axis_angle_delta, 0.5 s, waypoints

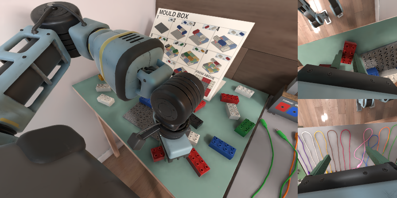R 379 -400 156, 0 -1 -100, 0 100 -1, 110. L 366 97 17, 0 1 -100, 63 78 0, 31. Base. Head 35 44. Camera 209 47 373, 59 41 -69, 57 -82 0

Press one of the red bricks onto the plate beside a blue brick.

left position: 0.2 0.4 3.2; rotation: -0.01 0.04 1.00 0.8; gripper: 0.0
base: 0.0 0.0 0.0
